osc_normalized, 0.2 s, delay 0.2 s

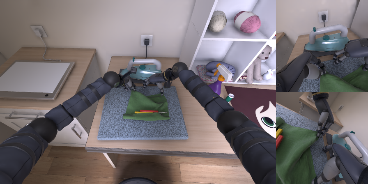R 644 -91 776, -1 5 -100, 48 88 3, 96, tips 14 -11 123, 24 104 125, 6 104 125, -10 40 66, -22 39 60. L 639 24 801, -1 -48 -88, -99 -14 9, 0, tips 15 -42 125, 21 -51 126, 5 -49 126, -13 -47 122, -28 -49 109. Base. Head 0 50. Camera 127 0 1378, 64 0 -77, 0 -100 0

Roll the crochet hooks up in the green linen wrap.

[0.001, -0.014, 0.003, 0.014, -0.002, 0.021, -0.99, 0.006, 0.005, 0.001, 0.000, 0.000, 0.000, 0.000, 0.000, 0.000, 0.000, 0.000, 0.000, 0.000, 0.000, 0.000, 0.000, 0.000, 0.000, 0.000, 0.000, 0.000, 1.00, 0.000, 0.000, 0.000, 0.000, 0.000, 0.000, 0.000, 0.000, 0.000, 0.000, 0.000, 0.000, 0.000, 0.000, 0.000, 0.000, 0.000, 0.000, 0.000, 0.000]
